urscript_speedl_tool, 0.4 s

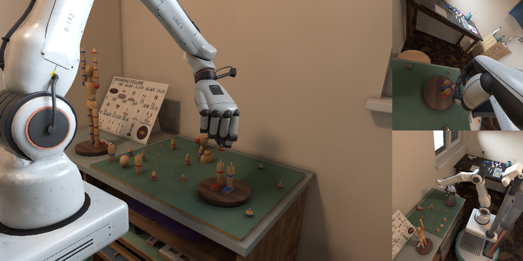R 82 275 765, 0 100 1, 38 1 -93, 0, tips 24 56 155, 26 76 157, 9 64 88, -15 61 80, -31 60 72. Base. Camera 435, 1 29 96, 100 -4 0

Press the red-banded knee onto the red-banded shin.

speedl(in_tool([0.000, 0.007, 0.034, 0.01, 0.00, 0.02]), a=5)
rq_move(255)
set_thumb([0.002, 0.002, -0.002])
set_index([0.000, 0.002, 0.002])
set_middle([0.000, 0.000, 0.000])
set_ring([0.000, 0.000, 0.000])
set_little([0.000, 0.000, 0.000])
set_base([0.000, 0.000, 0.000])
